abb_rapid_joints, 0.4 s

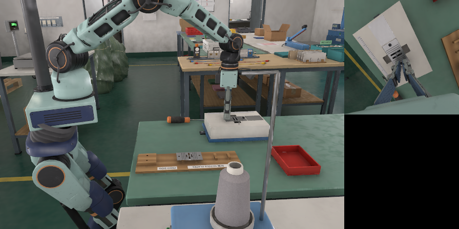R joints 37 54 39 82 -36 57 -140, 596 -129 81, 0 1 -100, -50 -86 -1, 8. Torso joints 360. Base. Camera 80 -1041 480, 28 89 -36, 95 -31 -2
MoveAbsJ [36.9,53.8,38.7,81.8,-36.1,57.3,-139.8], vmax, fine, tool0;
g_MoveTo 8.1;
Set_torso [360.2];
Set_base [0.0,0.0,0.0];

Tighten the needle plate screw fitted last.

MoveAbsJ [30.1,50.4,27.4,81.9,-26.1,53.9,-91.4], vmax, fine, tool0;
g_MoveTo 0.0;
Set_base [0.1,0.0,0.0];
